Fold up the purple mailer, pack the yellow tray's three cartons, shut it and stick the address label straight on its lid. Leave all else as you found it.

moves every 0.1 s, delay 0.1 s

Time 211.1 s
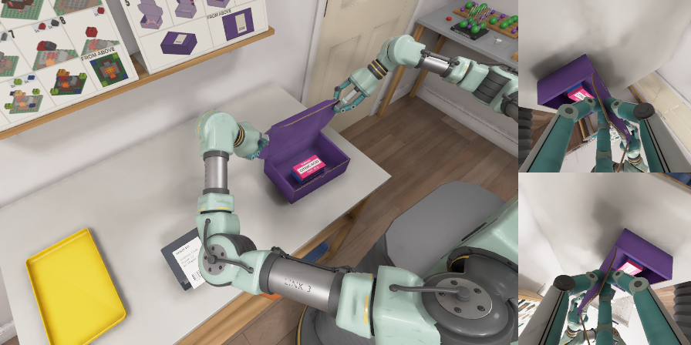C554 R567659435437576484540514409000t500490646i505504646m494504646e666619412 L504659392540576551432488572000t500509646i506496645m495495646e488633297

R503501483495533500500 L515501491499467496500
R501501483494534501500m519488485 L516501493498466494500e501510488
R498500484494534501500i479488484 L517500496499466494500e504510497
R496500483494534502500 L519500497499466494500
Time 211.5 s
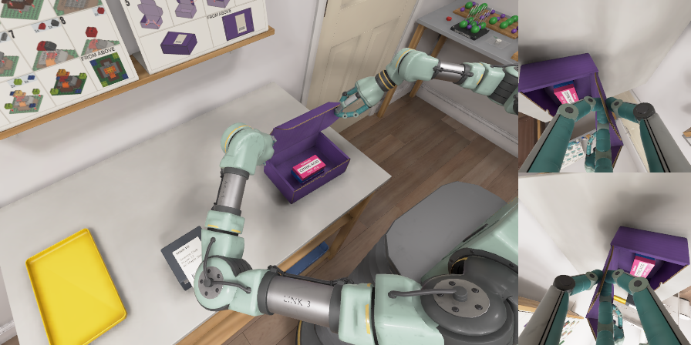C554 R569659430435576505501508400000t500490646i506503646m495504645e675618411 L507659389520576562409492540000t500509646i507497645m496495645e487637287

R493500483494534502500 L520499499499466494500
R492500482495534502500 L520499500500466494500
R491500483495534502500 L520500502501466494500m518512486
R490500484497534503500 L520500503502466495500
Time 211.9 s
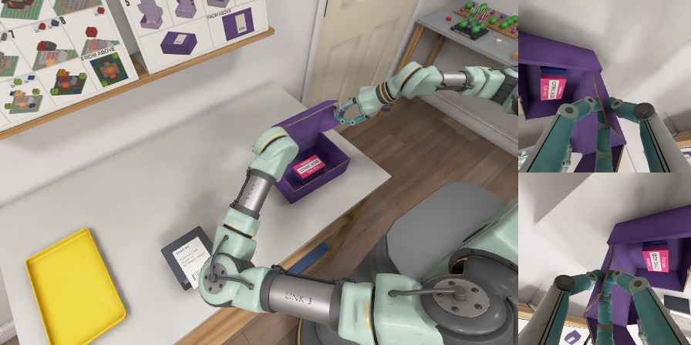C554 R567659425440576527461502408000t500490646i505503646m495504645e674618411 L512659389498576565400498499000t500509646i506496645m496496645e488639289

R488501485498534504500 L519500504503465496500e521511534
R488501485499534504500 L519501505504465497500e526513538
R487502485499534505500 L519502505505466497500
R487503486501534506500 L519502505506466498500
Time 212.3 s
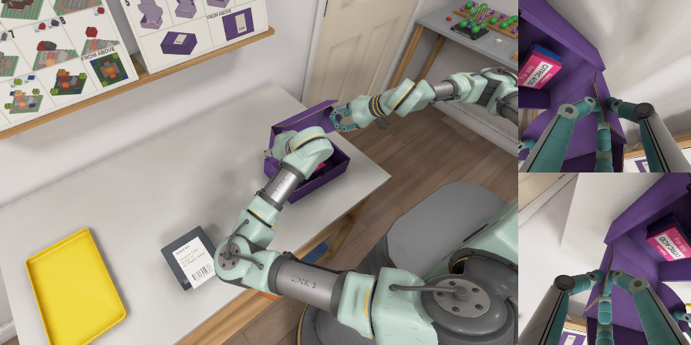C554 R564659421452574547427496432000t500490646i505503646m495504646e662620412 L518659390474574562409504458000t500509646i506496645m495496645e494642299

R489502489502527506500 L515501504506473498500
R493501494501516503500t500517491 L510500503
R498500498 L505500501
L503499500500499500500
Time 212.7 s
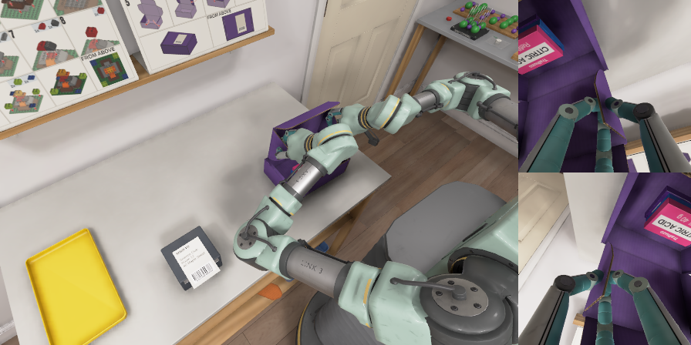C554 R561660418463571560411491456000t500490646i505503646m495504646e647623411 L521660391459571557425508435000t500509646i506496645m495496646e503646310

L503499499
hold
hold
hold
R504506494507502507500 L506506494509498503500
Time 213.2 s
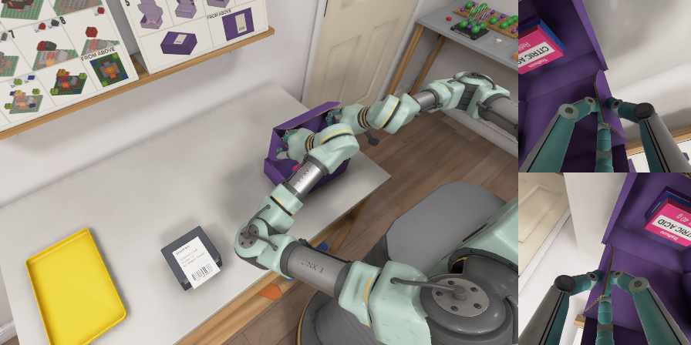C554 R562660418464571560411492456000t500491646i505504646m495504646e647622411 L521660391458571556425508434000t500509646i506496645m495496646e504647310

R508512489513504514500 L510512488518496506500
R511519484518505520500 L513518483526494508500
R511519484518504522500 L512519483528495508500
R511521486518503522500 L511521484527497508500
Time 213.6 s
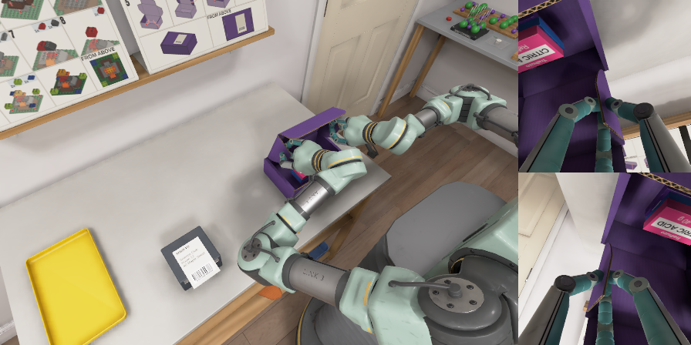C554 R564663415456555571411483458000t500491646i505503646m495505646e649631409 L524663388450555567428517433000t500509646i506496645m496495646e505654305

R511522488519500521500 L509522484526500509500
R512523491520495517500 L506523485523505511500e487503470
R513522493520491512500 L502522485520509513500e481494472
R510515496515492507500 L500515489513509510500
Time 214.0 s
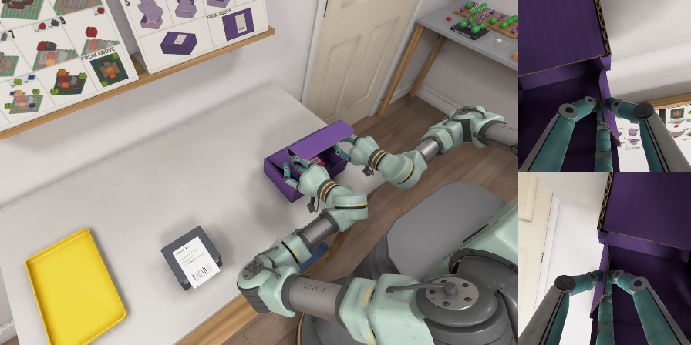C554 R567670411445526580417472452000t500491646i505503646m495505646e656645403 L526670383446526580425527440000t500509646i506496645m496495646e505660293

R506508497
hold
R501499499 L501500499
hold
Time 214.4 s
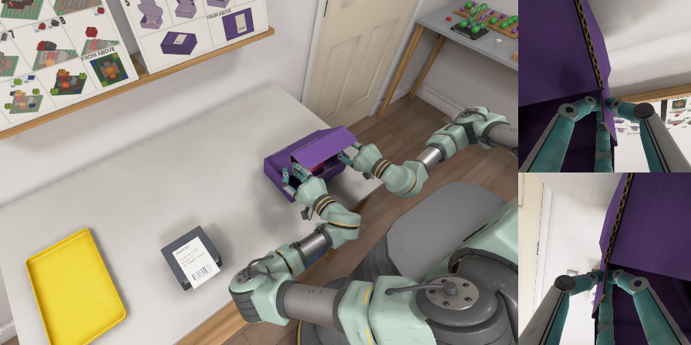C554 R569673411440515578421474445000t500491646i506503646m495506646e661646402 L526673381450515585419526447000t500509646i507497645m496494645e501658288

Rt500500498i497498498m499498500
Rt500494499i503502500m496499501
Rt500494499
Rt500494499
Rt500493499m496498501
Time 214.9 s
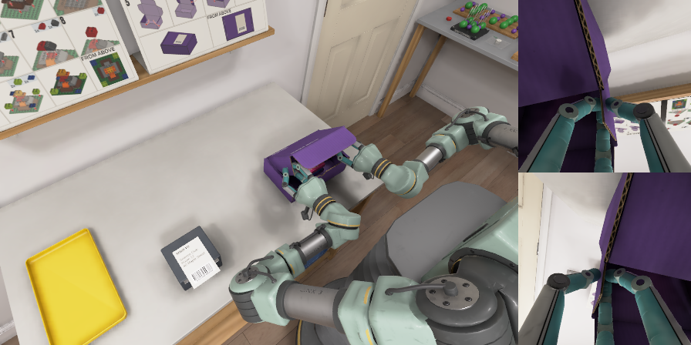C554 R569673410440516578421474445007t500485645i508504646m493506646e661646402 L526673381450516585419526447000t500509646i507497645m496494645e501658288

Rt500490501m495498501
Rt500488502m495498501
Rt500486502
Rt500487501m498498500
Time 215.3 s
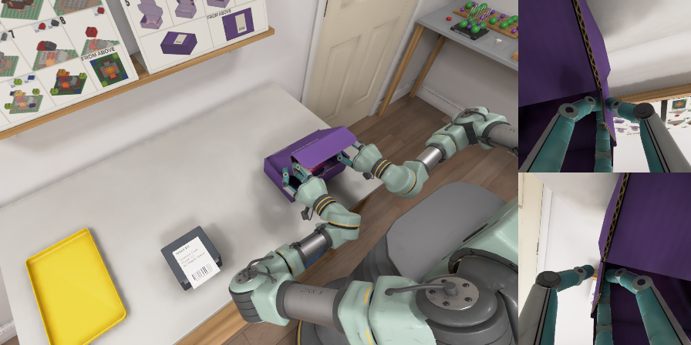C554 R569673410440516578421474445017t500472646i509505646m490505647e661646402 L526673381450516585419526447000t500509646i507497645m496494645e501658288

Rt500487500m500498499
Rt500489500m502499499
Rm504499499
Rt500496500m504500499
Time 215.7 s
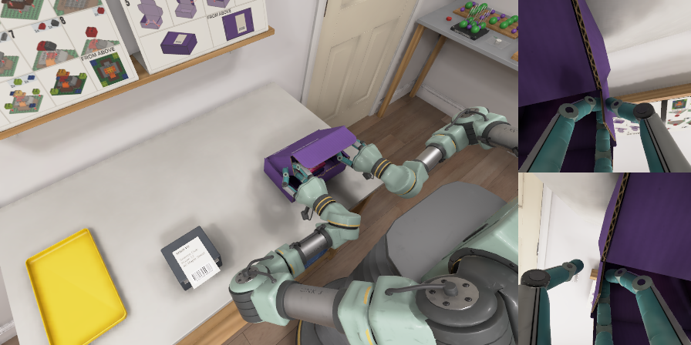C554 R569673410440515578421474445027t500456647i509505646m490505647e661646402 L526673381450516585419526447000t500509646i507497645m496494645e501658288

Rm504500499
R501499498
R504499491m500500501
R509498483t500499500m498500500e502507496 Lt500484491
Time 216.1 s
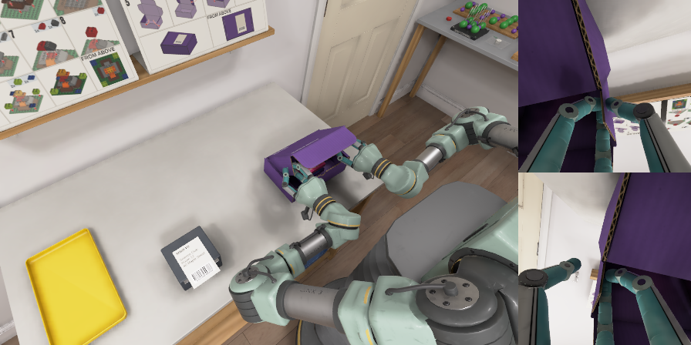C554 R569673410440515578421474445027t500454647i509505646m494505646e661646402 L526673381450516585419526447000t500509646i507497645m496494645e501658288

R515498474t500498500m498500500e505512493
R521498469e509515490
R528499467e516517487
R531500469t500499500e520515487
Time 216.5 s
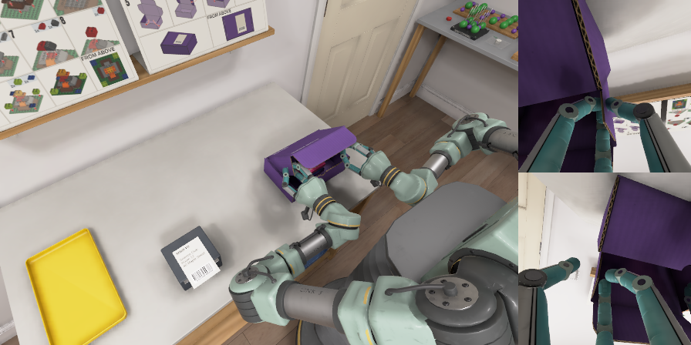C554 R575673402440516578421474445029t500452647i509505646m492505646e662650400 L526673381450516585419526447000t500509646i507497645m496494645e501659288

R524500479
hold
hold
hold
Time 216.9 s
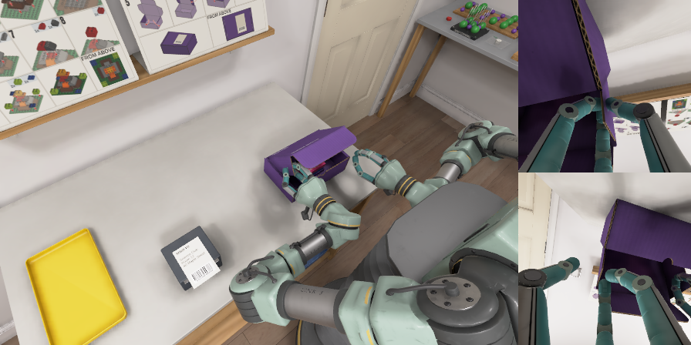C554 R582673395440516578421474445029t500452647i509505646m492505646e668654396 L526673381450516585419526447000t500509646i507497645m496494645e501658288

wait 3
R500499499
hold
Lm517514486
R500499499
hold
hold
R515491516499493494500t500510500i524514500m475514500
R529482533498485487500t500509500i525515500m474515500
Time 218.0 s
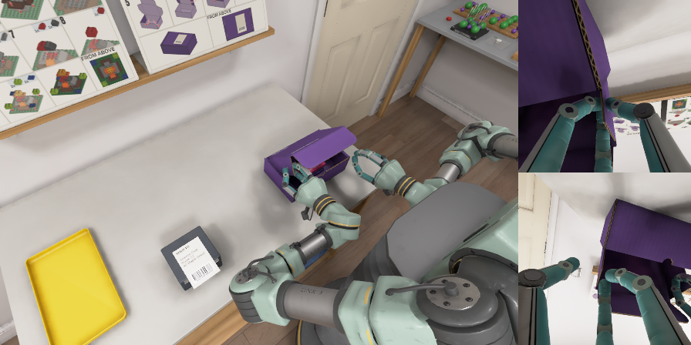C554 R582673395440516578421474444030t500452647i510505646m491505646e668654396 L526673381450516585419526447000t500509646i507497645m496494645e501658288

R538473545497480480500m479512500 Lm517514485
R534471541496479477500e572398515
R524468532497480474500e563416499
R510466520498479473500e543432494 Lm517514486
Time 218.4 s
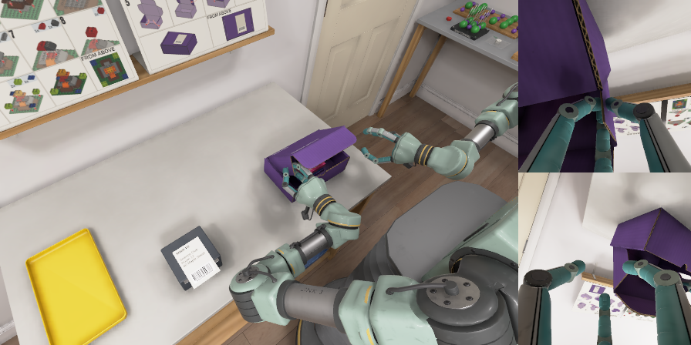C554 R593666409430534563431490428061t500461647i533519646m467519647e687624406 L527673381450516585419526447000t500509646i507497645m496494645e501658288

R496462510499479471500e515437501
R487461504500479470500e490434508 Le500500501
R482460501501480468500e470427511
R479461499502479467500e457417509
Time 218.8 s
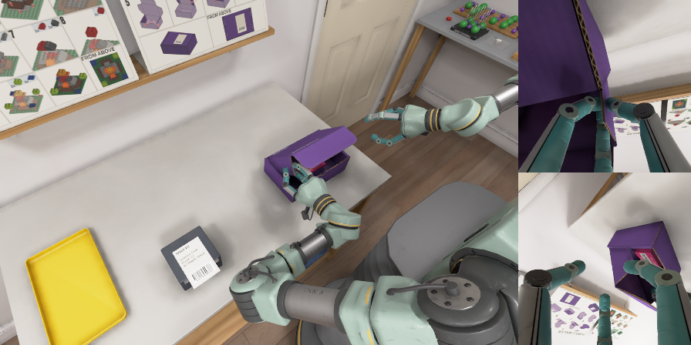C554 R592654413432559545451510413062t500461647i534520646m467520647e697601405 L527673381450516585419526447000t500509646i507497645m496494645e501658288

R477461496502478466500e445411503
R471463492502477466500e435418498
R463467486501476466500e424432495
R454478476500476470500
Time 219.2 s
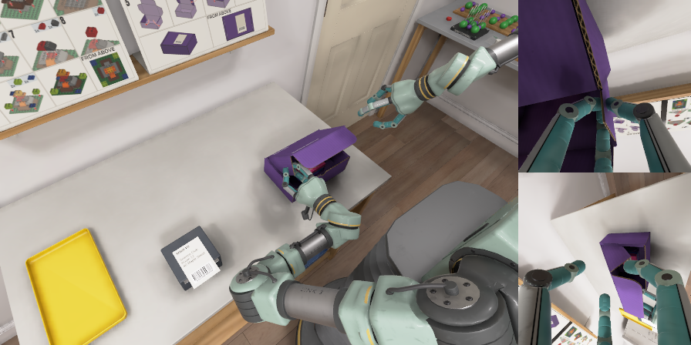C554 R584642412451581531484527405062t500461647i534520646m467520647e681571407 L527673381450516585419526447000t500509646i507497645m496494645e501658288

R447488469499477475500
R445498464498478479500
R444502463498479482500 L500499499
R445504463497479483500
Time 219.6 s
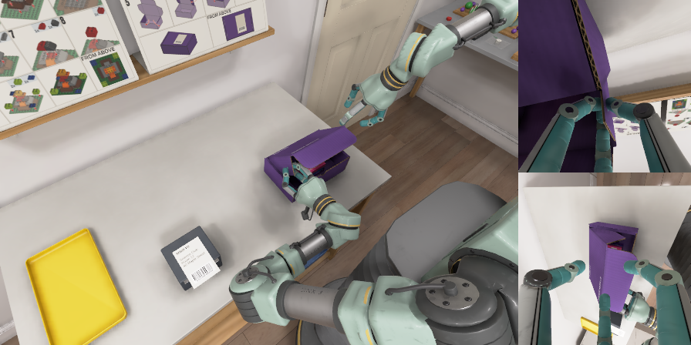C554 R566638402471594519519525405062t500461647i534520646m467520647e651557404 L526673381450516585419526447000t500509646i507497645m496494645e501659288

R445504463497480484500
R445505463497480484500
R446504463498480485500
R460503472498485489500e444514476
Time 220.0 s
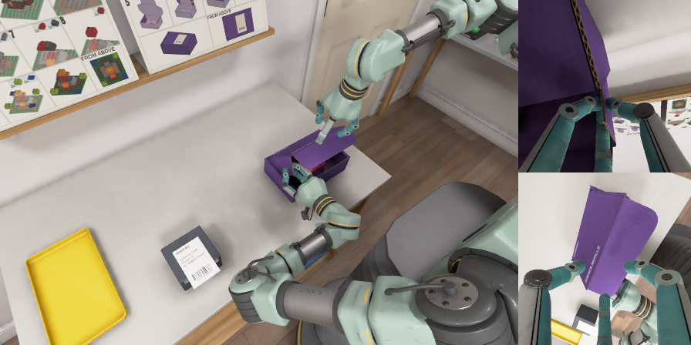C554 R547640388488599511547515413062t500461647i534520646m467520647e623558397 L526673381450516585419526447000t500509646i507497645m497494645e501659288

hold
R496499496
hold
hold
